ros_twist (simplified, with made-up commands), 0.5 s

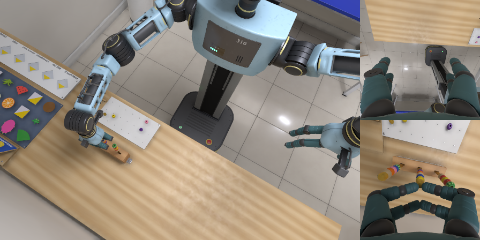R 610 -296 172, 0 0 -100, -17 99 0, 4, tips 19 -10 109, 19 10 109, -19 6 108, -19 -6 107. L 404 342 518, 0 0 -100, 0 -100 0, 112, tips 19 66 131, 19 -66 131, -19 -66 131, -19 66 131. Base. Camera 716 68 1078, -36 -12 -93, -47 88 6

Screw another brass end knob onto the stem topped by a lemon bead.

right_twist: {linear: {x: -0.019, y: -0.032, z: 0.000}, angular: {x: 0.00, y: 0.00, z: -2.11}}
right_gripper: {position: 0.000}
right_thumb: {thumb_x: 0.000, thumb_y: 0.004, thumb_z: -0.003}
right_index: {index_x: 0.000, index_y: -0.008, index_z: -0.007}
right_middle: {middle_x: 0.000, middle_y: -0.007, middle_z: -0.005}
right_ring: {ring_x: 0.000, ring_y: 0.007, ring_z: -0.006}
left_twist: {linear: {x: 0.000, y: 0.000, z: 0.000}, angular: {x: 0.00, y: 0.00, z: 0.00}}
left_gripper: {position: 0.112}
left_thumb: {thumb_x: 0.000, thumb_y: 0.000, thumb_z: 0.000}
left_index: {index_x: 0.000, index_y: 0.000, index_z: 0.000}
left_middle: {middle_x: 0.000, middle_y: 0.000, middle_z: 0.000}
left_ring: {ring_x: 0.000, ring_y: 0.000, ring_z: 0.000}
cmd_vel: {linear: {x: 0.000, y: 0.000}, angular: {z: 0.000}}
